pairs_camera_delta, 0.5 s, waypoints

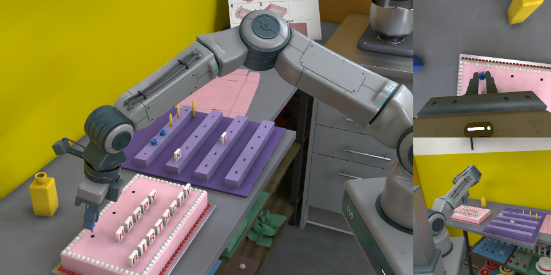R -231 165 1128, -26 80 54, 20 -50 84, 15. Base. Camera 804, 0 -86 -50

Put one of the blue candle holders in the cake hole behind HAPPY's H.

position x=-1 y=+27 z=+16 grip=-5 | base forward=+0 left=+0 turn_left=+0.0
